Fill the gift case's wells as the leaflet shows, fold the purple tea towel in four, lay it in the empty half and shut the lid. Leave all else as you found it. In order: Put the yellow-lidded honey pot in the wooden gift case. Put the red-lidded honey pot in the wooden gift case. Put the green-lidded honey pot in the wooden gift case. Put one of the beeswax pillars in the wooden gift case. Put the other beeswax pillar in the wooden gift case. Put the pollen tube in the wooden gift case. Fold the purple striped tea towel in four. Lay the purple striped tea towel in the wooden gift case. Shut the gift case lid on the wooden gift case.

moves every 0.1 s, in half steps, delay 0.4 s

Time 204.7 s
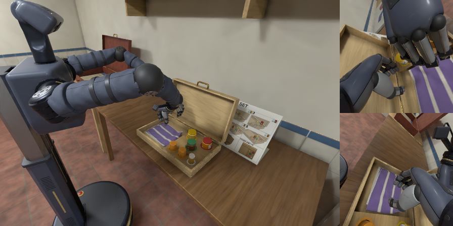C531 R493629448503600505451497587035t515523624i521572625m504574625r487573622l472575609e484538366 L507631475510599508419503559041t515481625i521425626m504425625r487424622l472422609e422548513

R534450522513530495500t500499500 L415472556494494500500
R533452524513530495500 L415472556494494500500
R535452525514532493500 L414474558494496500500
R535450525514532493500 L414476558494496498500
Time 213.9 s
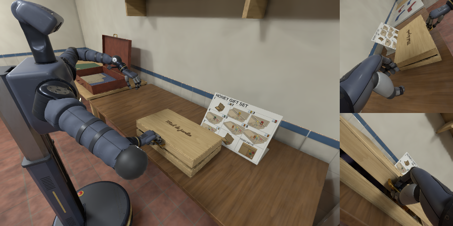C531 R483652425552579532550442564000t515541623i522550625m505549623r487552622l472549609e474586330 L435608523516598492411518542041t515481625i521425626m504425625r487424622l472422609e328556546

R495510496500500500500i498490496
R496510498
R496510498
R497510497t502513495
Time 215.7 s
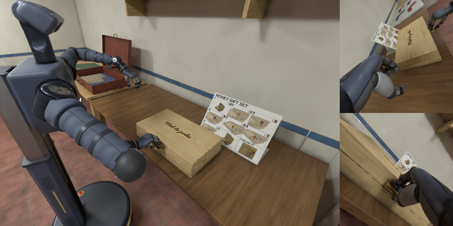C531 R479653422552579532550441564012t515535624i520562626m505560625r487561622l472559609e473588329 L435608523516598492411518542041t515481625i521425626m504425625r487424622l472422609e328556546

R533440451l500507500
R530446454
R525454460
R519466473
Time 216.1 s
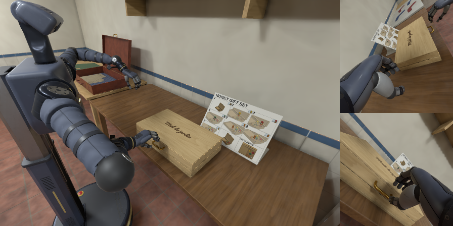C531 R478643415552579532550442564029t515526625i521570625m504569625r487569622l472570610e468581318 L434608523516598492411518542041t515481625i521425626m504425625r487424622l472422609e328557546

R513480484
R507490492
hold
hold
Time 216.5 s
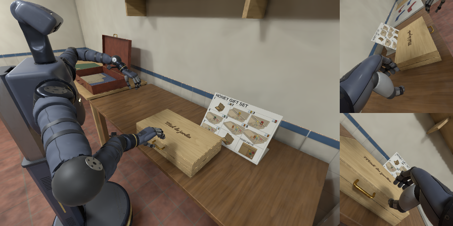C531 R485631405551580531551442564040t515520624i521574625m504574625r488575622l472577609e456570303 L434608523516598492411518542041t515481625i521425626m504425625r487424622l472422609e328557546

hold
hold
hold
hold
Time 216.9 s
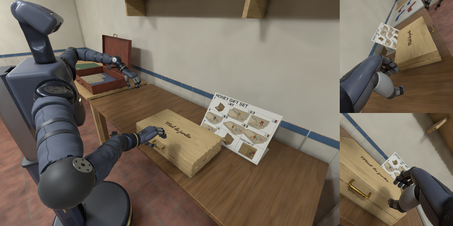C531 R487628403551580532551442564040t515519624i521574625m504574625r488575622l472577609e452567300 L435608523516598492411518542041t515481625i521425626m504425625r487424622l472422609e328557546

hold
hold
hold
hold
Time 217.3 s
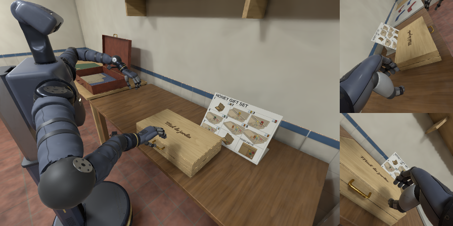C531 R487628403551580532551442564040t515519624i521574625m504574625r488575622l472577609e452567300 L435608523516598493411518542041t515481625i521425626m504425625r487424622l472422609e328557546

hold
hold
hold
hold
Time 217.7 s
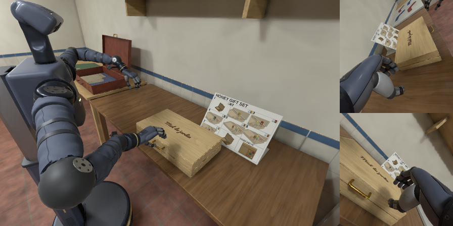C531 R487628403551580532551442564040t515519624i521574625m504574625r488575622l472577609e452567300 L435608523516598493411518542041t515481625i521425626m504425625r487424622l472422609e328557546

done
